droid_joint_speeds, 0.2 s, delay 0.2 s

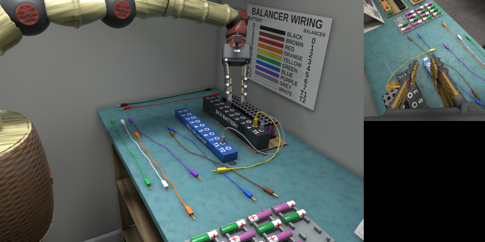R joints -2 61 19 24 -34 98 -56, 786 -128 194, -31 -56 -76, -87 50 -1, 31. Torso joints 296. Base. Camera 239 -877 576, 38 80 -45, 90 -43 0

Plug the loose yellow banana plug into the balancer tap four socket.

[0.24, 0.03, -0.03, -0.16, 0.60, 0.15, 0.83, 0.77, 0.000, 0.000, 0.000, 0.00]
